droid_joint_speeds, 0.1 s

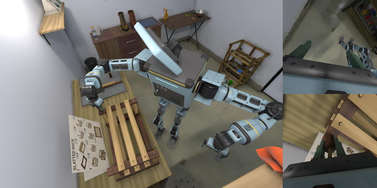R joints 106 60 -81 96 91 -98 -154, 486 -366 267, 0 0 -100, -19 98 0, 29. L joints 116 101 -116 134 -103 80 -145, 260 435 135, 0 0 -100, 0 -100 0, 110. Torso joints 483. Base. Camera 690 284 1084, -46 -44 -77, -60 80 -9

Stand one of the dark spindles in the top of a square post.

[-0.06, 0.00, 0.09, 0.01, -0.03, -0.04, 2.10, 1.00, 0.00, 0.00, 0.00, 0.00, 0.00, 0.00, 0.00, 0.00, 0.000, 0.000, 0.000, 0.00]
